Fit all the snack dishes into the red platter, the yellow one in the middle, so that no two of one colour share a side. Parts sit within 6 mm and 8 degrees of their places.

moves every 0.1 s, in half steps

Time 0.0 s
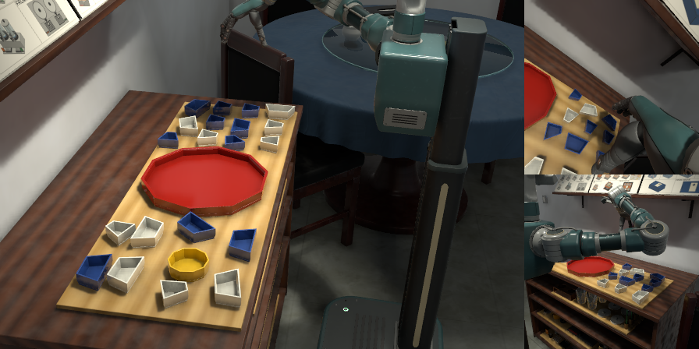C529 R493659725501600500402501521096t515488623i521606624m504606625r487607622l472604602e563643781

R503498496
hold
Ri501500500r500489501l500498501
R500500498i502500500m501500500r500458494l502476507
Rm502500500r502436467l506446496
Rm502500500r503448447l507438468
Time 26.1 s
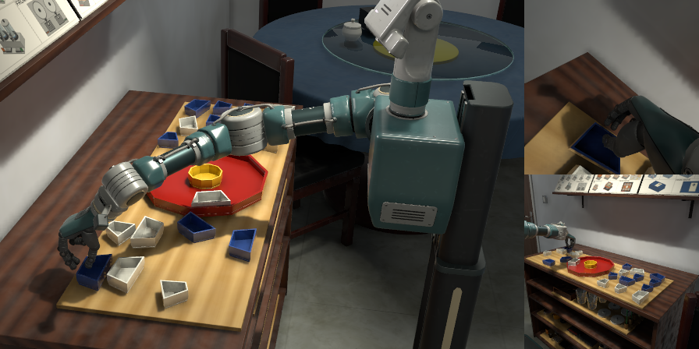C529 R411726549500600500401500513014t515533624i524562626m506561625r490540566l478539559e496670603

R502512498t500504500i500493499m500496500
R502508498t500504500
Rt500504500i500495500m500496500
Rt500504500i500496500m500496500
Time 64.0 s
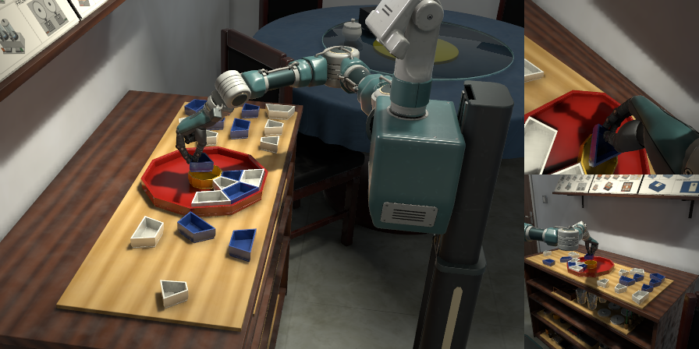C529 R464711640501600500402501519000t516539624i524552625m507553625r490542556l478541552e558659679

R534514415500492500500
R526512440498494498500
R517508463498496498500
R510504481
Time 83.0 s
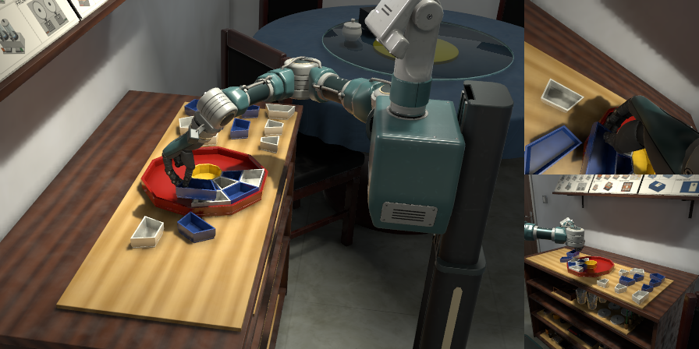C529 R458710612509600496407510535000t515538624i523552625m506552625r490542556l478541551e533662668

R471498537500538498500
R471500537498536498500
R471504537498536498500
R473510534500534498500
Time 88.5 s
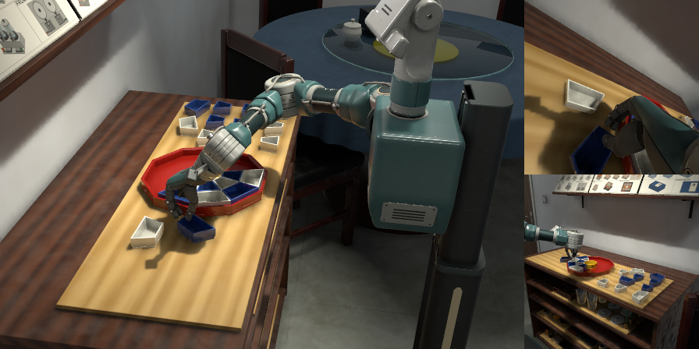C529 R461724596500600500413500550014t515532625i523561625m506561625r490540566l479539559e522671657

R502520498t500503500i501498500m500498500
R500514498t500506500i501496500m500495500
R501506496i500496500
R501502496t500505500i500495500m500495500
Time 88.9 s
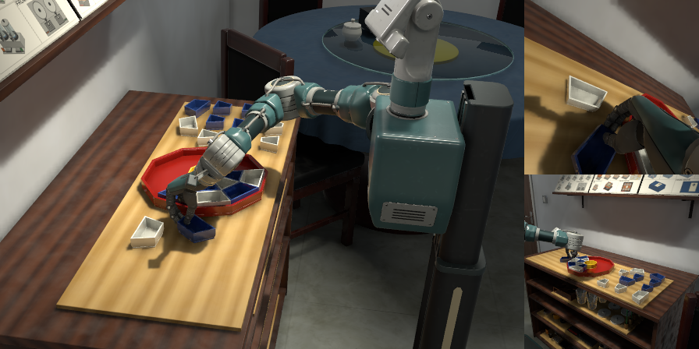C529 R461727596500600500413500550006t515537625i524558625m506557625r490540566l479539559e522672657

Rt500505500i500495500m500495500
Rt500505500i500495500m500495500
Rt500502499i500499500m500499500
R502500498t501509496i498496498m500497497r500500499l500500499
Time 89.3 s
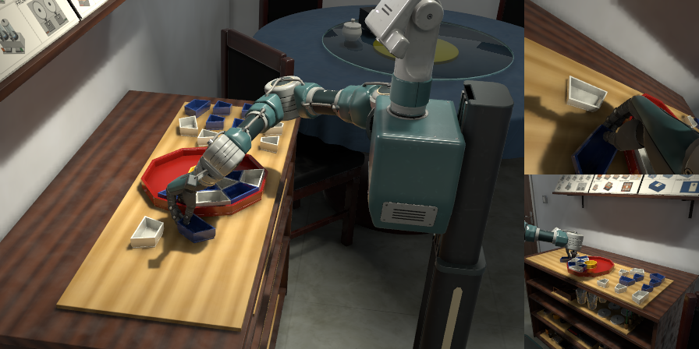C529 R461727596500600500413500550001t515538625i524554626m506554626r490540566l479539559e522672657

R502498498t502517493i498493497m499493496r500500497l500500497
R502488498t502521491i497490496m499491495
R502474498t502520492r500500497
R502454500r500500497l501501498
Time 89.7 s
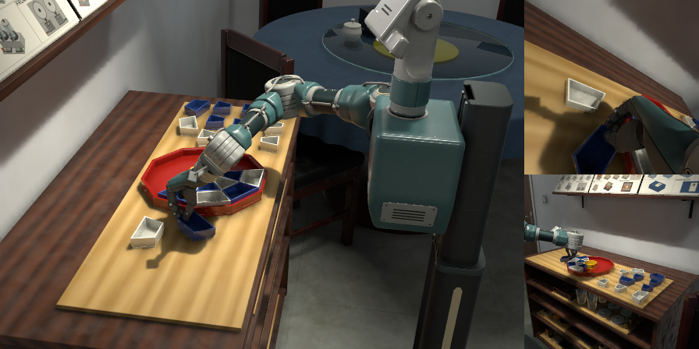C529 R461723596500600500413500550000t515540624i523554625m506554625r491540562l479539557e522672657

R505438507l501501498
R515438527500502498500r499500497l501501498e516464523
R525448551499506496500i499491496r499500497l500500498e535464539
R534466578499508496500e561474554
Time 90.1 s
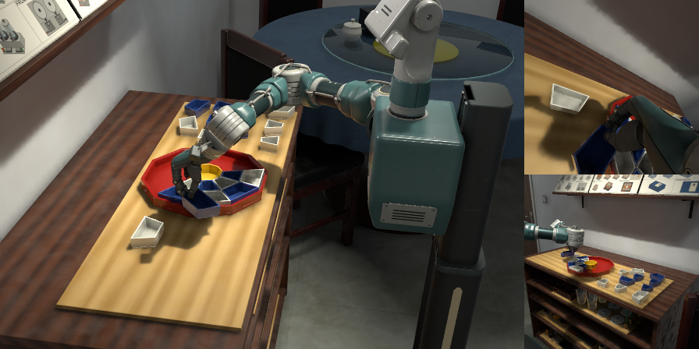C529 R464712604502600499415502552000t515540624i523554625m506554625r490540559l479540554e526665662

R541484595497510495500r500501497l500500498e582484560
R544494602497510495500e593488558
R544498600497510495500e594486550
R544498600499510496500r500501499l500501499e597484545
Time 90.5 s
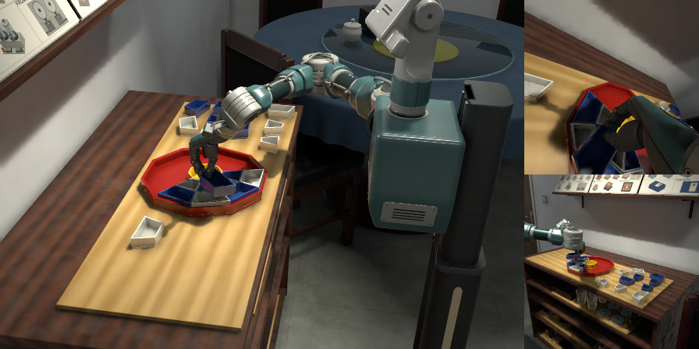C529 R473710626505600496419506558000t515540624i524553625m506554625r490541557l479540552e545662674

R544498602499510496500e599484537
R544500602497510495500e602482531
R544500600497510495500r500502499l500501499e596482522
R544500600497512495500e596480518
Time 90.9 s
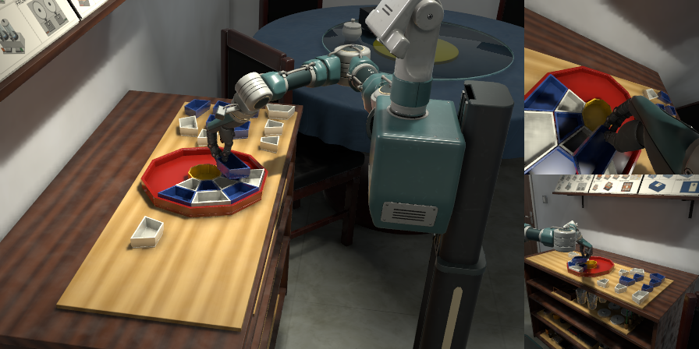C529 R483711648507600494424510564000t515540624i524553625m506554625r490543556l478542551e566658681

R544504600497512495500
R540510593498510498500
R534514578498508498500
R525512553
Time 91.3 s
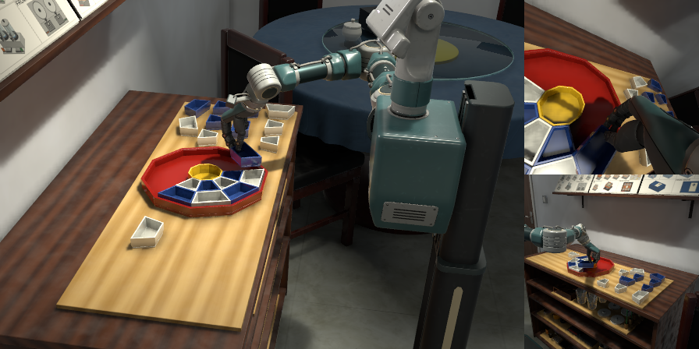C529 R491713667509599491429513569000t515540624i524553625m506554625r490543556l478542551e582655682

R515506531500504498500
R508502514
hold
hold
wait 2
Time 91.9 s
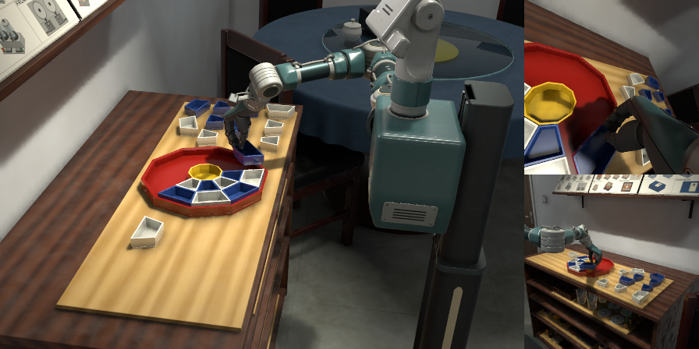C529 R492714670510599491430513570000t515540624i524553625m506554625r490543556l478542551e585654682

R503506496498502500500
R503514494498502498500
R501518496498502498500
R501518496
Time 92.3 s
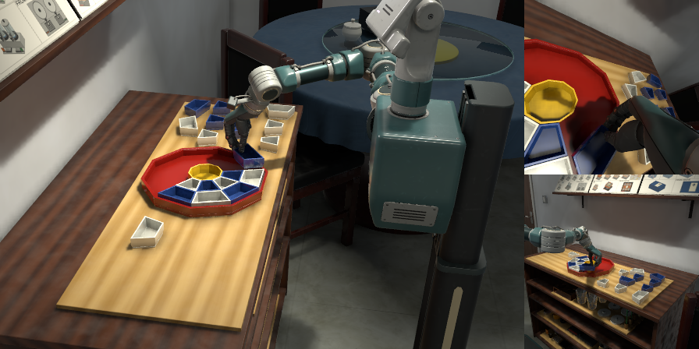C529 R492717670511599490431514571000t515540624i524553625m506554625r490543556l478542551e584654682

R502518498
R503520496
R503520496
R503518496
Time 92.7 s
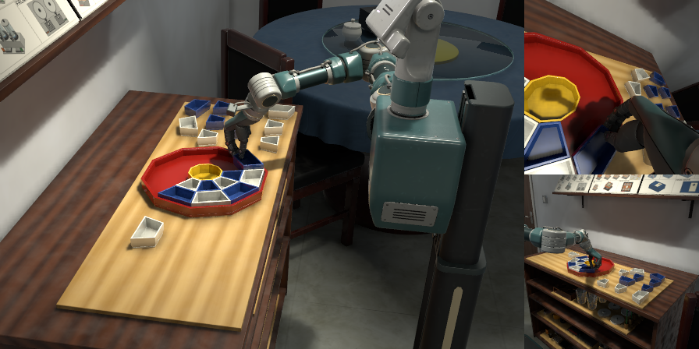C529 R492721670511599490431515571000t515540624i524553625m506554625r490543556l478542551e583655682

R502514498
R502510498
R505506497
hold
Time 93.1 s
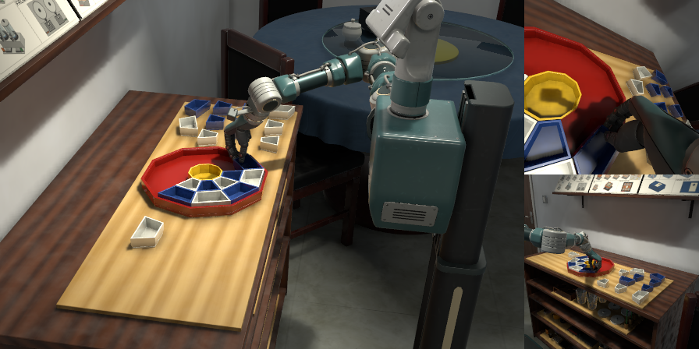C529 R493724670511599490431515571000t515540624i524553625m506554625r490543556l478542551e583655682

R503500496
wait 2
Rt501510496i499496498m500496498
R502498498t500501500i500500501m500499500
R502496498t500499500i500501500m500501500
R502494498t500499500i500502500m500502500
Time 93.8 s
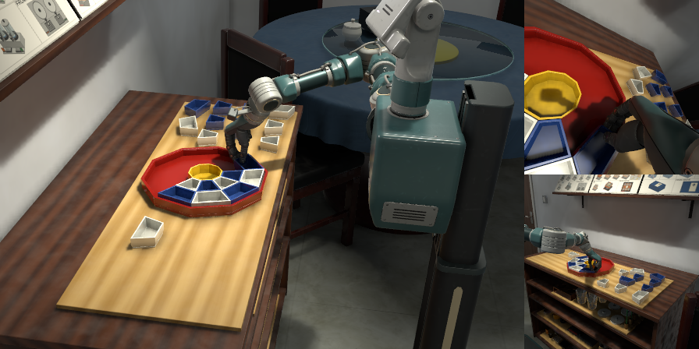C529 R493724670511599490431515571002t515538625i524555626m506555625r490543556l478542551e583655682

R500488498t500498499i500502499m500502499
R502478498t500498500i500503500m500503500
R507462507502504502500t500495500i500505500m500505500r500498504l500498503
R515450519502510502500l500499503
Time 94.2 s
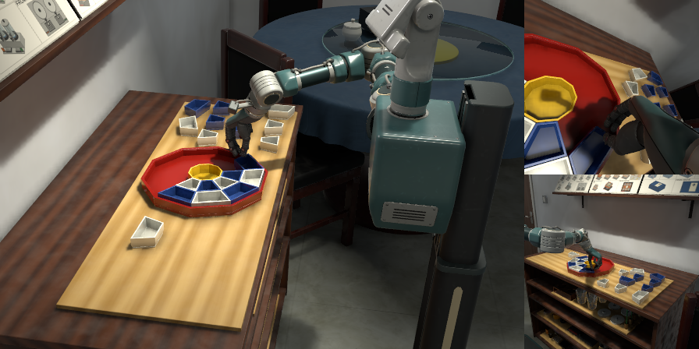C529 R494718671510599490432514572009t515534624i524559625m506559625r490542557l478541552e585654682

R529456542504520503500i500503500r500498507l501498506
R541470563506528503500l501499503
R549486576507534505500l500500502
R550496581507536505500r500500502l500500502
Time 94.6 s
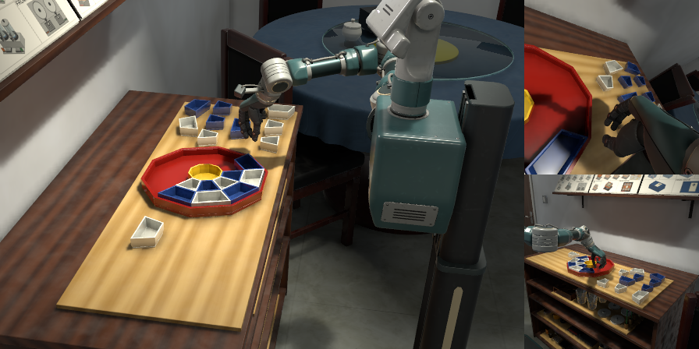C529 R502713685505600493449509586013t515532624i524561625m506561625r490541563l478540556e593651681

R550508583507536503500r500500502
R550516581509536504500
R545522574509534504500r500500502l500500501e523498496
R541526563507528503500l500500501e513502496
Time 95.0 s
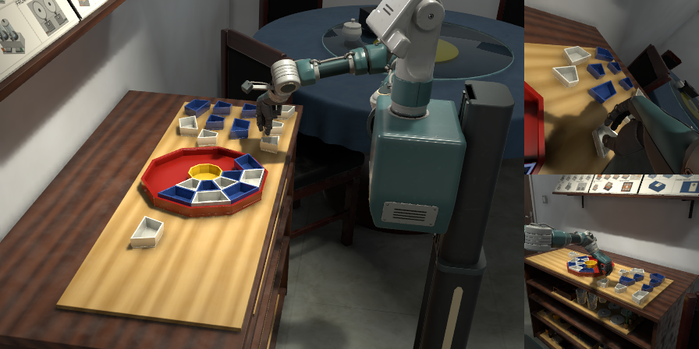C529 R511716701501600497470503595013t515532624i524561625m506561625r490541565l478540558e600649680

R528522544506520501500
R518514526504512501500l501499501
R508506510502506500500
R504500501
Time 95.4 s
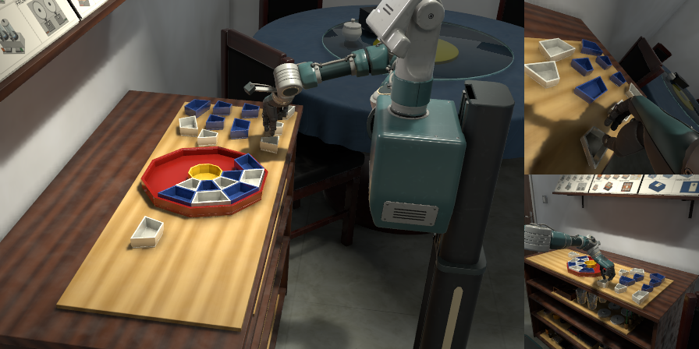C529 R515720708500600500480500598013t515532624i524561625m506561625r490541566l479539559e601649679

hold
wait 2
R500504498
R500510498
R502518498
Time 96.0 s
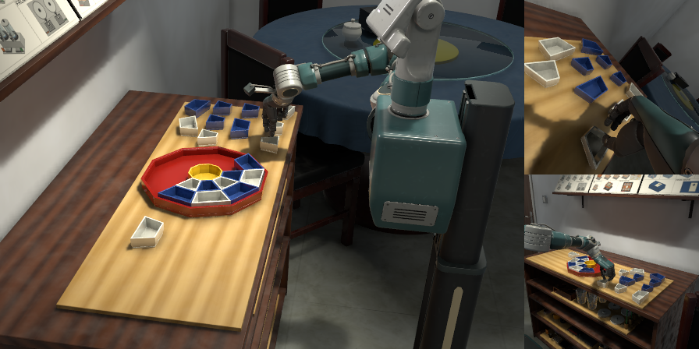C529 R515720708500600500480500598013t515532624i524561625m506561625r490541566l479539559e601649680

R502522498
R502522498
R500518498t500503500i500498500m500498500
R501512496t500505500i500496500m500496500
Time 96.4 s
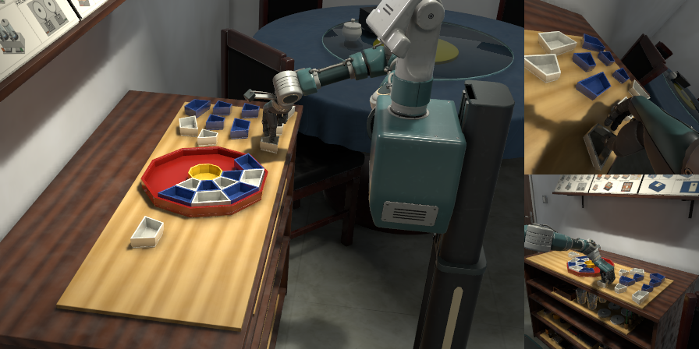C529 R515725708500600500480500598013t515532624i524561625m506561625r490541566l479539559e600650680

R501506496
Rt500505500i500496500m500496500
Rt500504500i500495500m500496500
Rt500504500m500496500
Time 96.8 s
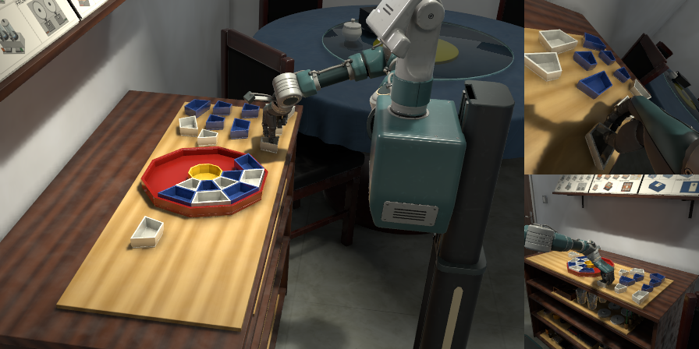C529 R515727708500600500480500598002t515538625i524556625m506556625r490541566l479539559e599650680

Rt501500500m500498500
Rt501508498i499497499m500498499r500500499
Rt502515494i498494497m499495497r500500497l500500498
R502488498t502521491i497492496m499492495
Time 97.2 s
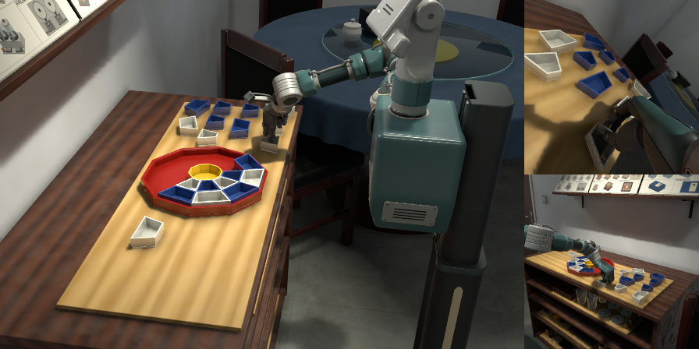C529 R515726708500600500480500598000t515539625i524554625m506555625r490541565l479539559e599650680

R500474498r500500497l501500497
R499454494502498500500i498490496m500491496r499500497l501501497
R494438487502496500500
R482436468500490500500t502518493r500500497l500500498
